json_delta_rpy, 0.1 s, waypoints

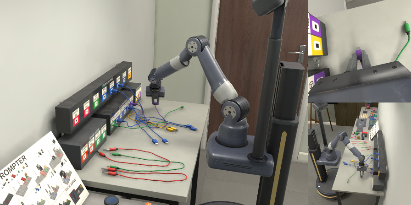R 533 -319 46, 7 -47 -88, -99 -14 0, 16. Base. Camera 92 1609 758, 21 -92 -34, -97 -24 3

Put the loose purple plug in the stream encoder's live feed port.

{"arm": {"position": {"x": 12.5, "y": -14.7, "z": 54.5}, "rotation": {"roll": 0.1, "pitch": 0.1, "yaw": 17.2}, "grip": 0.08}, "base": {"forward": 0.1, "left": 0.2, "turn_left": 0.0}}
